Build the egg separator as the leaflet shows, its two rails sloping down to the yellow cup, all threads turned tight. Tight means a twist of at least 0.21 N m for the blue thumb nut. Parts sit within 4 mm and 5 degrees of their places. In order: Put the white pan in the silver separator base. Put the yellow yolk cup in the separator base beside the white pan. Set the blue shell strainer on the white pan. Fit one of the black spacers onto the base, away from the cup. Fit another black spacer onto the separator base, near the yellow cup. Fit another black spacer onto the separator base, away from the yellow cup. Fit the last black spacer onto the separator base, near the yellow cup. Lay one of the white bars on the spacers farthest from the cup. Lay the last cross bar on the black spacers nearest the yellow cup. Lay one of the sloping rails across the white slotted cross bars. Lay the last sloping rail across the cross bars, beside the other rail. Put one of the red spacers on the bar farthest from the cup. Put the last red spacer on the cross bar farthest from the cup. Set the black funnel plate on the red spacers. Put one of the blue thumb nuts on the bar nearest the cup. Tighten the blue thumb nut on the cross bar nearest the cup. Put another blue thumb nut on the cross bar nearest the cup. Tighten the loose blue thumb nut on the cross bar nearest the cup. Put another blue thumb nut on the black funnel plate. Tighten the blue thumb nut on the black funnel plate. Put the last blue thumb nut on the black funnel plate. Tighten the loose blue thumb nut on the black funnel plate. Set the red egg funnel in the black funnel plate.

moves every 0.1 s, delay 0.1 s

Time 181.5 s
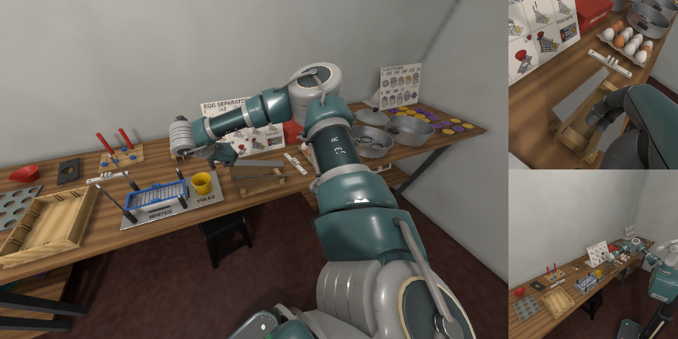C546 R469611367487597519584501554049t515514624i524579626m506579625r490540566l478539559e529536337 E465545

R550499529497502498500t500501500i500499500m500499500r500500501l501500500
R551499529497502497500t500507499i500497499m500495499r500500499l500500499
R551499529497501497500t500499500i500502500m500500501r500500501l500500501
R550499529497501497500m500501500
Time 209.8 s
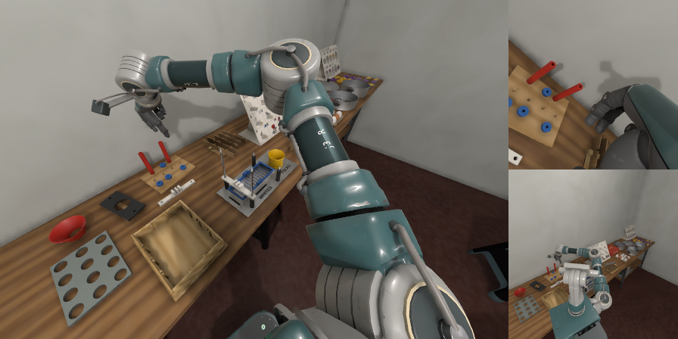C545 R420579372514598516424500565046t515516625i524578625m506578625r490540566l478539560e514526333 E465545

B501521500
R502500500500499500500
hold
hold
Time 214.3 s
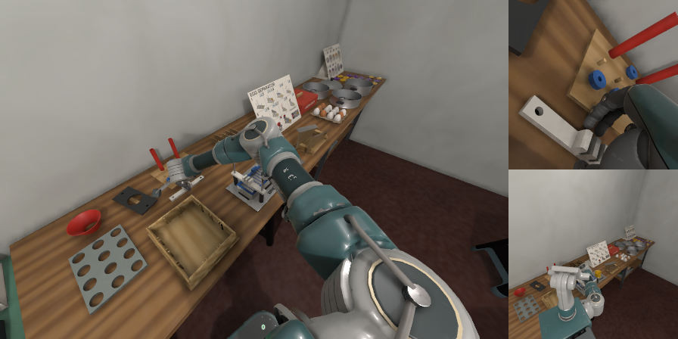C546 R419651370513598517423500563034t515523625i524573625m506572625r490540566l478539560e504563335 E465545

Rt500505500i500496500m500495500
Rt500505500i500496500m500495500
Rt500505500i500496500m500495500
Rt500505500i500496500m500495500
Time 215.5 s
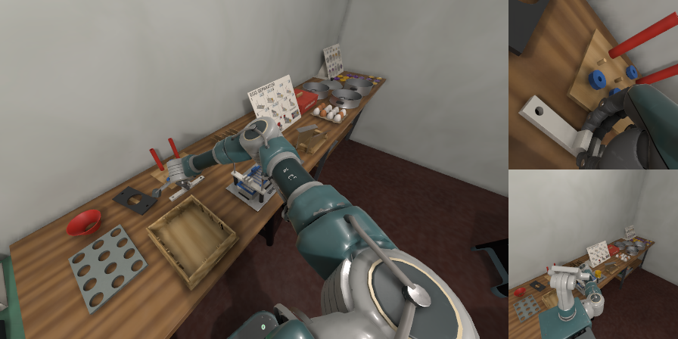C546 R419651370513598517423500563017t516532624i524564625m507564625r490540564l479539557e504563335 E465545

Rl500500498
Rr500500497l500500498
hold
Rr500501497l500501498
R500493498
R500483498r500501498l500501498e502488501
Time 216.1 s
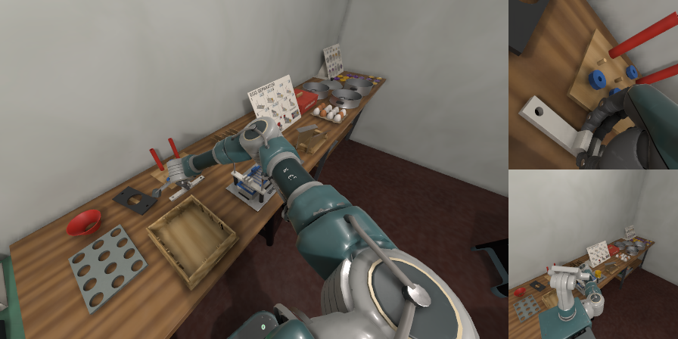C546 R419651370513598517423500563017t515532624i524563625m506563625r490540559l479540554e504563335 E465545

R503470501500502500500
R510459506500505500500
R520456513499510500500r499501499l500501499
R531460519499515500500
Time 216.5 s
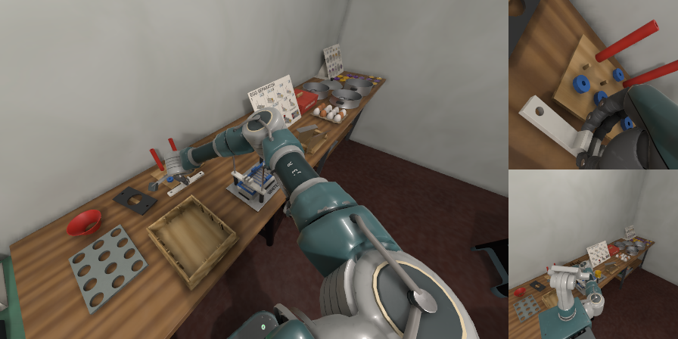C546 R421641372514598516424500565017t515532624i524563625m506563625r490541557l478541552e507556336 E465545

R537466524499518499500
R539468526500519499500
R539468526500519499500
R539468525500519499500
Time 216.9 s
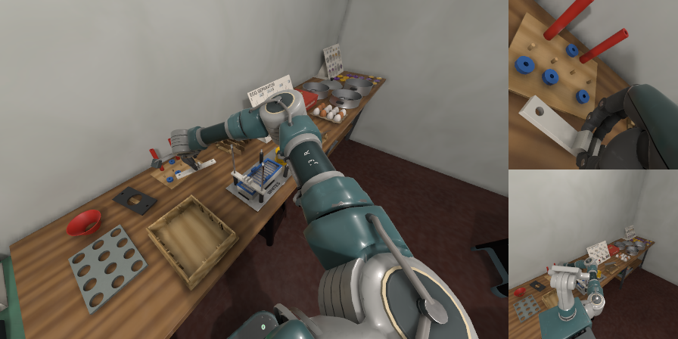C546 R434627381517598512441500581017t515532624i524563625m506563625r490542556l478542551e517547338 E465545

R540470524499519500500
R541475523499520500500
R542483520500520499500e516491499
R543489517500520499500e514493499
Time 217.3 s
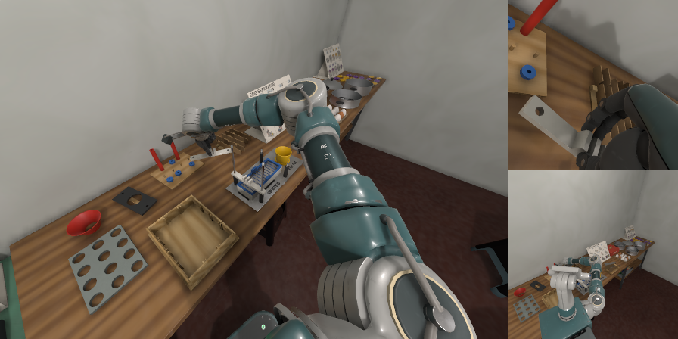C546 R451615392520598506465501594017t515532624i524563625m506563625r490542556l478542551e526542338 E465545

R544493515500520499500
R544497514500520500500
R544499513501520500500
R545500512501519500500
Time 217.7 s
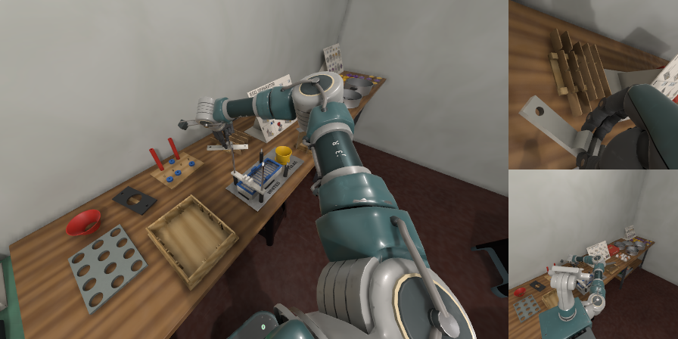C546 R468612399521598500492502600017t515532624i524563625m506563625r490542556l478542551e533540338 E465545

R545499510500519499500
R545499507500520499500
R544499505500520500500
R544499503501519500500
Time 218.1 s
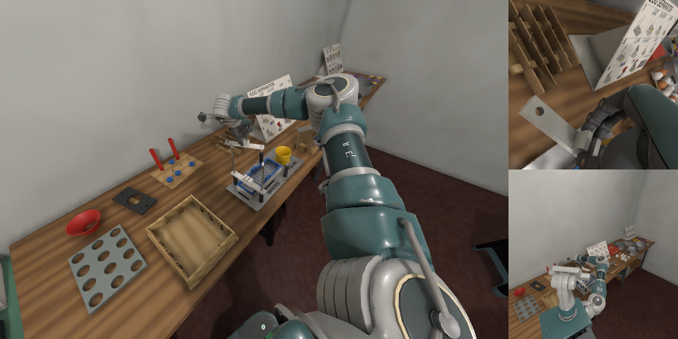C546 R486612403521598495520501598017t515532624i524563625m506563625r490542556l478542551e540540337 E465545

R545499501500519500500
R546499500500520499500
R544499500500519499500
R540500499501518499500
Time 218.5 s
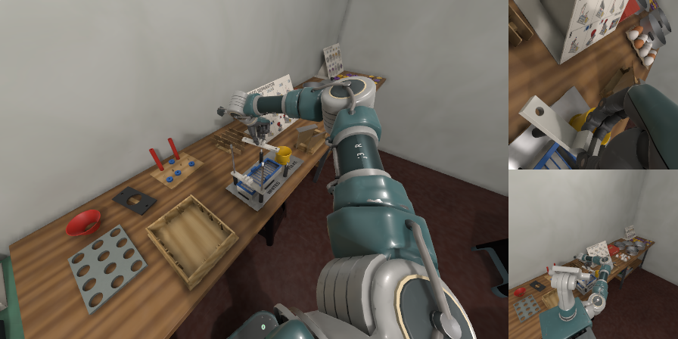C546 R504612405518598490546501589017t515532624i524563625m506563625r490542556l478542551e548541336 E465545

R532504499501514500500t500517494m500490496r500501499
R521510499500509500500
R510514498500505500500
R503514498500502499500
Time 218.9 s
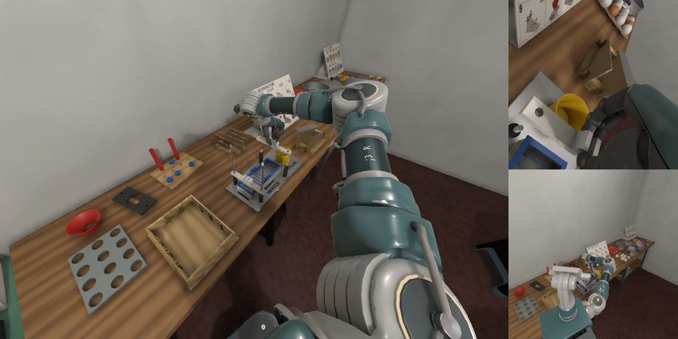C546 R517614405516598487563500578017t515532624i524563625m507563625r490543556l478542551e552543335 E465545

R500512498
R499511499
R500508498e500509501
R500504498
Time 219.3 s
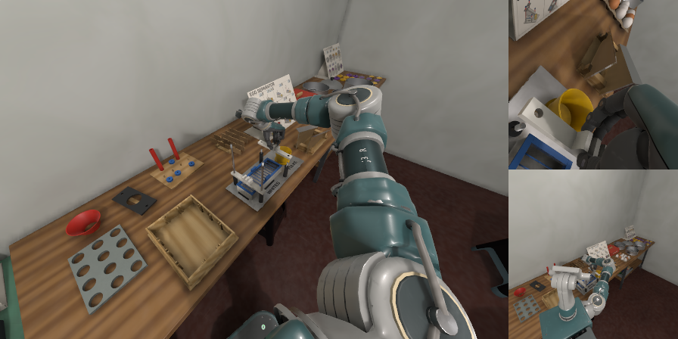C546 R518620405516598486564500577017t515531624i524563625m507563625r490543556l478542551e552545336 E465545

hold
hold
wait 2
R500501498
R499503497499501499500
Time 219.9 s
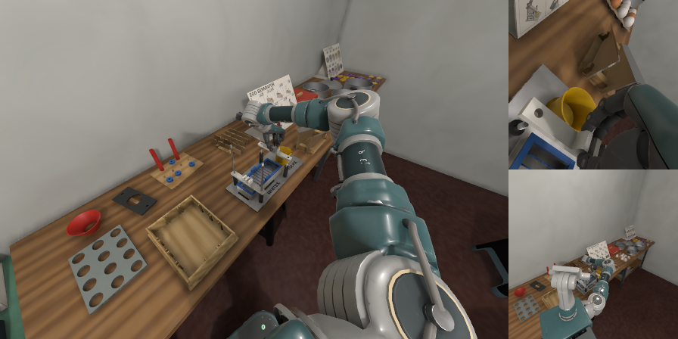C546 R518621405516598486564500577017t515531624i524563625m507563625r490543556l478542551e552547336 E465545

R499505496
R499505496499501498500
R500505496499501498500
R500504496
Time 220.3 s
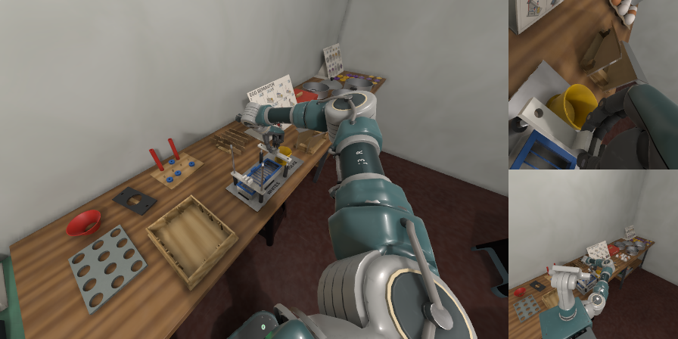C546 R518623404518597485565500576017t515531624i524563625m507563625r490543556l478542551e551548336 E465545

R500502497499500499500t502517495i499494499m499489496
R500500497
hold
R499499498
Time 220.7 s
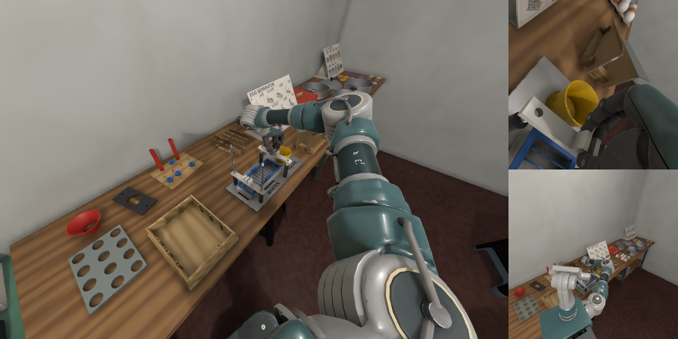C546 R518625403519597484565500576017t515531624i524563625m507563625r490543556l478542551e550549337 E465545

hold
R500499499501499501500
R500499498502498501500
R500499498502497501500
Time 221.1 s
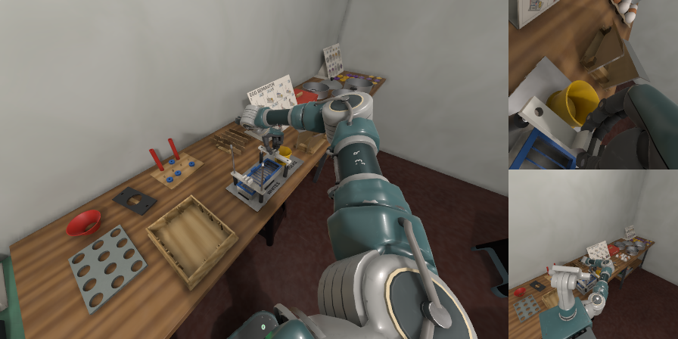C546 R518625403519597484564500576017t516531624i524563625m507563625r490543556l478542551e550549337 E465545

hold
R500499498
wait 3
R500500498
R500501498
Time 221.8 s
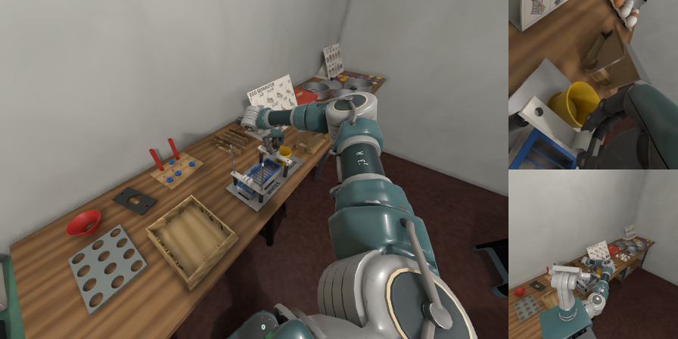C546 R518625403518597486563499578017t516531624i524563625m507563625r490543556l478542551e552549336 E465545

R500502498
R500502499
R500502499
R500502499
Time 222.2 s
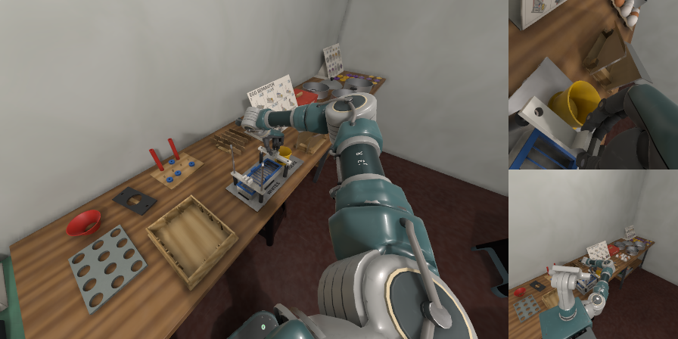C546 R518626403518597486563499578017t516531624i524563625m507563625r490543556l478542551e552549336 E465545

R499503498
R499504498t500517495i499493498m499489495
R500504498
R500504499
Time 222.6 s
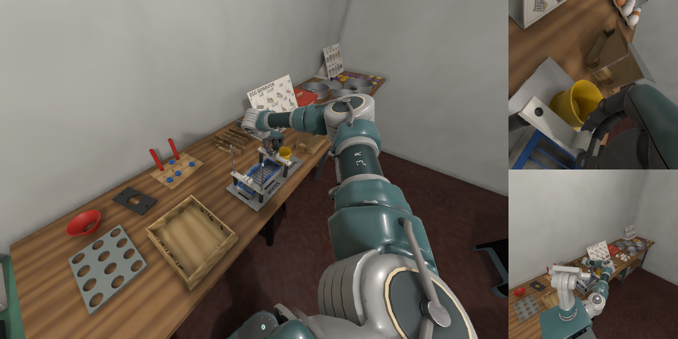C546 R518628403518597486563499578017t515531624i524563625m507563625r490543556l478542551e551550336 E465545

R500504498
R499504498
R499504498
R500503499
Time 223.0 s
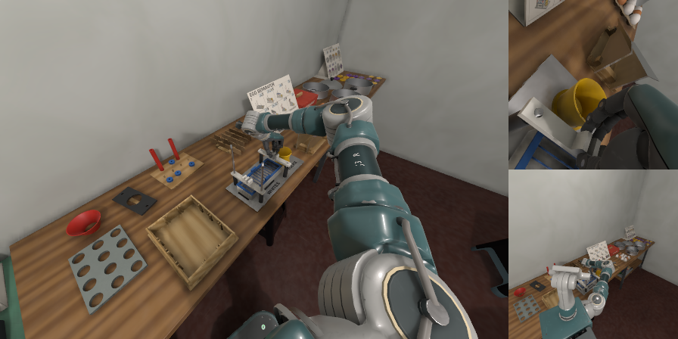C546 R518630403518597486563499578017t515531625i524563625m507563625r490543556l478542551e551551337 E465545

hold
hold
hold
R500498498501500502500
R500496498503500504500
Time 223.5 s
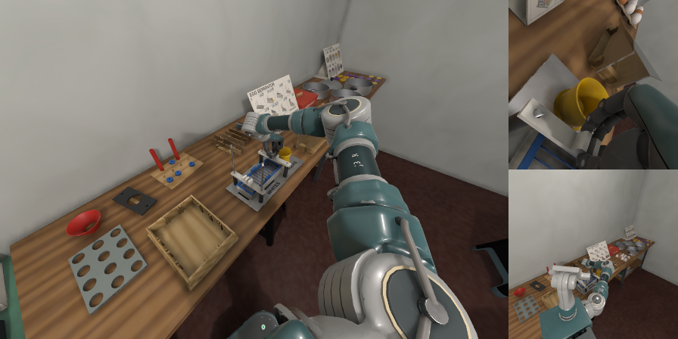C546 R518631403518597486563499578017t515531625i524563625m507562625r490543556l478542551e550551337 E465545

R500495498503500505500
hold
R500499498
R500500498
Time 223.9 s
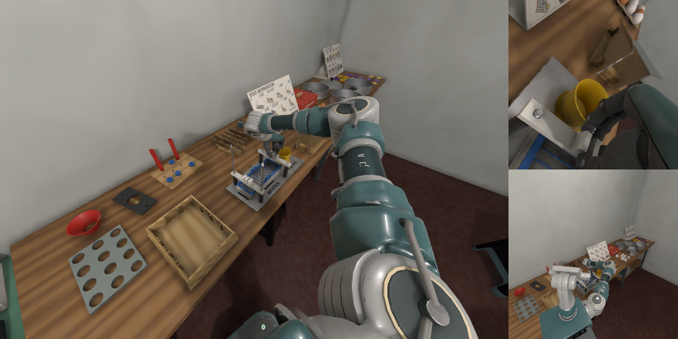C546 R518630403513598489563501578017t515531625i524563625m507562625r490543556l478542551e554551336 E465545

R501500498
R501500499
hold
R500500500
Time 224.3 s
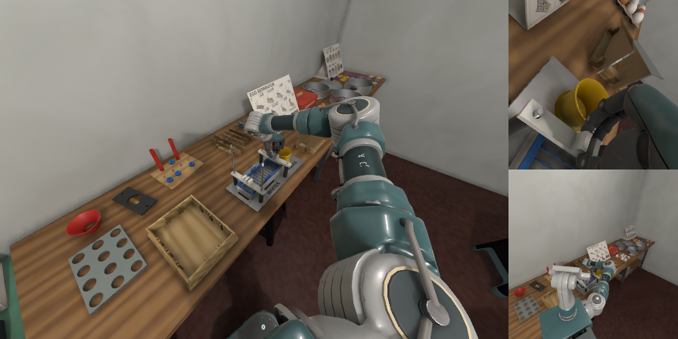C546 R519630403513598488563501578017t515531625i524563625m507562625r490543556l478542551e554551336 E465545

R499500500
R499501499
hold
R500500498
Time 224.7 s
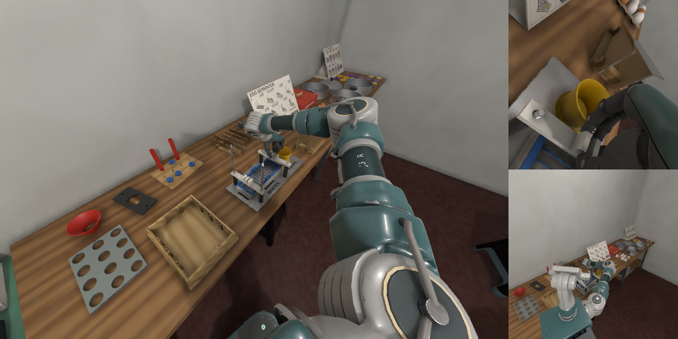C546 R518631404513598488563501578017t515531625i524563625m506562625r490543556l478542551e553551336 E465545

hold
hold
R500498498501500501500
R501496497502500503500
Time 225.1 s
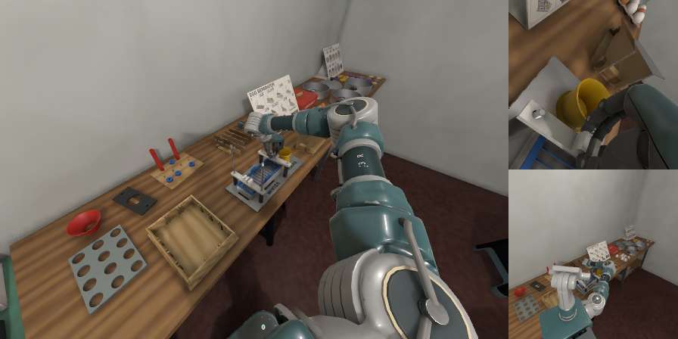C546 R518631404513598488563501578017t515531625i524563625m506562625r490543556l478542551e553551336 E465545

R501494497503500504500
R501496497503500503500
hold
R499501499
